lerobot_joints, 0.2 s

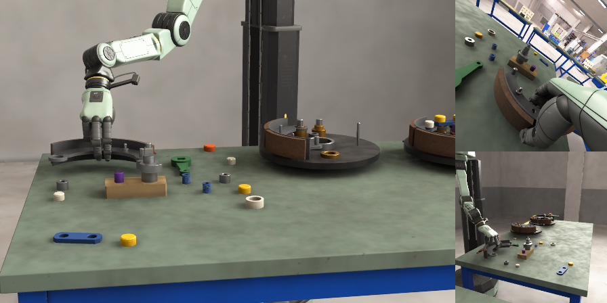R joints -36 36 52 24 -57 -40, 599 491 866, 1 3 -100, 35 94 3, 44, tips 18 22 149, 31 87 150, 8 84 149, -13 52 67. Torso joints 734. Base. Camera 1012 2275 1349, -38 -89 -26, -92 39 0
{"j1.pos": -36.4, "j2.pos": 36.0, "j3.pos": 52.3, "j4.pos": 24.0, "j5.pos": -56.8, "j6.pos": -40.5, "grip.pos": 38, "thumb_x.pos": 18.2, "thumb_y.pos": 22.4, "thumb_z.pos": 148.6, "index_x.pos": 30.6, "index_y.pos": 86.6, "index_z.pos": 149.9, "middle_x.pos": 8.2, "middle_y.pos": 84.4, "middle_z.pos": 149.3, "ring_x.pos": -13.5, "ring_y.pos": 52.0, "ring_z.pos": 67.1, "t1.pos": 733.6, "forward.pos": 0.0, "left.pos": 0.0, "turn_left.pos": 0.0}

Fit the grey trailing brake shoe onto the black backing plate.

{"j1.pos": -38.3, "j2.pos": 31.7, "j3.pos": 66.0, "j4.pos": 15.9, "j5.pos": -61.5, "j6.pos": -25.3, "grip.pos": 25, "thumb_x.pos": 20.2, "thumb_y.pos": 44.8, "thumb_z.pos": 144.2, "index_x.pos": 29.5, "index_y.pos": 74.9, "index_z.pos": 147.6, "middle_x.pos": 7.3, "middle_y.pos": 74.9, "middle_z.pos": 146.1, "ring_x.pos": -13.4, "ring_y.pos": 52.1, "ring_z.pos": 66.9, "t1.pos": 734.3, "forward.pos": -0.1, "left.pos": 0.0, "turn_left.pos": 0.0}
